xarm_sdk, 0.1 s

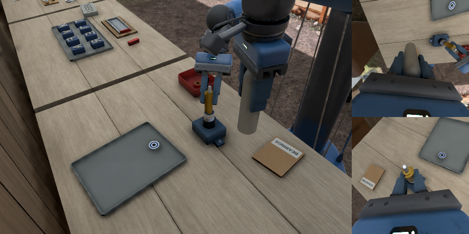R 535 -171 122, 64 31 -71, 43 -90 0, 22. L 638 -5 274, -1 -1 -100, -59 -81 1, 37. Base. Camera 1015 162 591, -53 -52 -67, -65 76 -7
right.set_servo_cartesian([535.1, -171.3, 121.9, -180.0, -44.9, 25.7])
right.set_gripper_position(198)
left.set_servo_cartesian([637.7, -4.7, 273.7, 179.5, 0.2, -36.0])
left.set_gripper_position(339)
base.move(0.0, 0.0, 0.0)

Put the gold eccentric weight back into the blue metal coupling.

right.set_servo_cartesian([534.0, -171.1, 122.5, -180.0, -44.9, 25.9])
right.set_gripper_position(425)
left.set_servo_cartesian([637.0, -4.9, 275.7, 179.5, 0.2, -36.0])
left.set_gripper_position(249)
